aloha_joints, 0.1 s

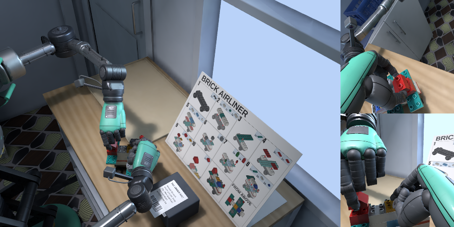R joints 63 29 -50 79 129 -56 -34, 544 35 948, -36 76 -55, 54 65 54, 0, tips 21 44 80, 18 47 124, 6 44 75, -10 40 66, -22 39 60. L joints 104 44 -85 101 117 -68 -40, 471 44 961, -1 0 -100, 7 100 0, 15, tips 15 -26 124, 15 -67 125, 7 -45 62, -10 -43 56, -22 -42 51. Torso joints 188. Base. Camera 622 -628 1717, 4 72 -69, 100 -6 0
[1.816, 0.776, -1.478, 1.769, 2.039, -1.180, -0.694, 0.16, 0.015, -0.026, 0.124, 0.015, -0.067, 0.125, 0.007, -0.045, 0.062, -0.010, -0.043, 0.056, -0.022, -0.042, 0.051, 1.099, 0.514, -0.866, 1.374, 2.256, -0.976, -0.588, 0.00, 0.021, 0.044, 0.080, 0.018, 0.047, 0.124, 0.006, 0.044, 0.075, -0.010, 0.040, 0.066, -0.022, 0.039, 0.060, 0.188, 0.000, 0.000, 0.000]

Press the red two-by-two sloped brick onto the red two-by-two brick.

[1.807, 0.773, -1.478, 1.764, 2.044, -1.185, -0.704, 0.00, 0.016, -0.039, 0.121, 0.017, -0.054, 0.121, 0.007, -0.045, 0.062, -0.010, -0.044, 0.056, -0.022, -0.041, 0.051, 1.097, 0.519, -0.864, 1.382, 2.256, -0.974, -0.584, 0.00, 0.021, 0.044, 0.080, 0.018, 0.048, 0.125, 0.006, 0.044, 0.075, -0.010, 0.040, 0.066, -0.022, 0.039, 0.060, 0.188, 0.000, 0.000, 0.000]
